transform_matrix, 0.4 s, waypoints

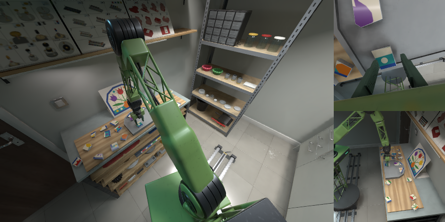R 712 175 950, 0 0 -100, 36 -93 0, 56. Base. Camera 16 167 1740, 67 -24 -70, -34 -94 0
matrix: 0.932 0.363 0.002 0.712 0.363 -0.932 -0.004 0.175 0.000 0.004 -1.000 0.950; gripper: 0.056
base: 0.000 0.000 0.000

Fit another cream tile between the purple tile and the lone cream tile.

matrix: 0.983 -0.185 0.000 0.737 -0.185 -0.983 -0.004 0.110 0.001 0.003 -1.000 0.959; gripper: 0.073
